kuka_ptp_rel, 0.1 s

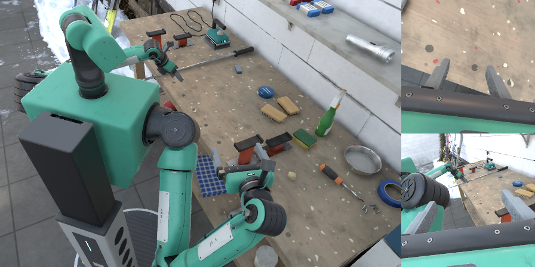R joints -49 10 130 129 -17 97 -31, 20 -429 1291, 88 46 -12, 46 -89 -1, 110. L joints 61 21 -64 95 -123 74 35, 652 -26 993, 34 -42 -84, -52 -83 20, 62. Torso joints 691. Camera -504 -455 1891, 67 16 -73, 29 -96 5

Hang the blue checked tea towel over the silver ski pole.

L: PTP_REL {A1 -2.21, A2 0.59, A3 -0.28, A4 3.45, A5 -2.37, A6 -0.96, A7 3.13}
L: GRIP(67.9)
